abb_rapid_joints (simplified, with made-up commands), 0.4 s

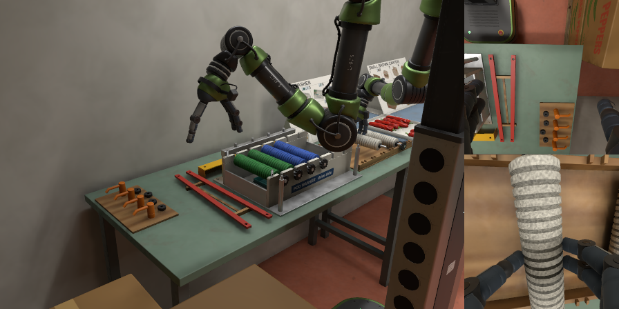R joints 34 9 77 25 -104 53, 447 -430 69, 4 -16 -99, 8 -98 16, 39, tips 0 -27 144, 12 30 147, -12 30 146. L joints 41 -3 138 -28 -103 -150, 303 480 344, 0 1 -100, 8 100 1, 126, tips 0 75 145, 12 -74 147, -12 -74 147. Torso joints 772. Base. Camera -531 1125 719, 70 -60 -39, -65 -76 0
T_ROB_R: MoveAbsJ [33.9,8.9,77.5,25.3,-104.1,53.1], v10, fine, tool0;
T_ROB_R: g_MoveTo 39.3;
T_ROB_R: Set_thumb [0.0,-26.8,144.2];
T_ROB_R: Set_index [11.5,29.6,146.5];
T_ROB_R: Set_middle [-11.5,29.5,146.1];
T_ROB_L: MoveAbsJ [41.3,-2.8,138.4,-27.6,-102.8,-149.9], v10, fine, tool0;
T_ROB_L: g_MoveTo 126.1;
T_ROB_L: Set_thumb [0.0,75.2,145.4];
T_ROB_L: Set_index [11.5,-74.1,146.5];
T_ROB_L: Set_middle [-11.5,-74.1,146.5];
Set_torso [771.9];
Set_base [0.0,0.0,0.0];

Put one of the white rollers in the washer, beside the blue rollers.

T_ROB_R: MoveAbsJ [25.0,-2.1,97.9,16.7,-108.7,31.5], v300, fine, tool0;
T_ROB_R: g_MoveTo 24.7;
T_ROB_R: Set_thumb [0.0,1.7,132.0];
T_ROB_R: Set_index [11.5,2.9,138.2];
T_ROB_R: Set_middle [-11.5,3.7,138.1];
Set_base [-0.1,-0.2,0.0];
